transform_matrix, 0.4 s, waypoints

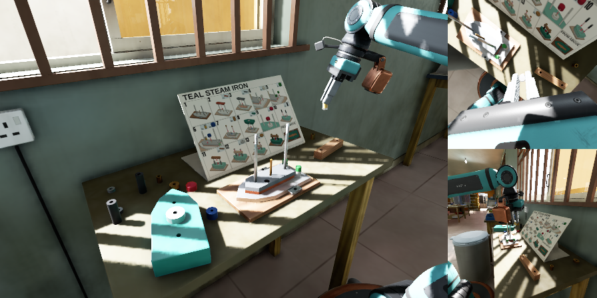R 439 -11 235, 18 28 -94, 85 -53 1, 14. Camera -101 584 448, 82 -37 -44, -43 -90 -5
matrix: 0.499 0.847 0.183 0.439 0.800 -0.532 0.277 -0.011 0.332 0.008 -0.943 0.235; gripper: 0.014

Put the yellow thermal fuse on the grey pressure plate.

matrix: 0.604 0.760 0.242 0.366 0.707 -0.650 0.279 0.115 0.369 0.003 -0.929 0.195; gripper: 0.010
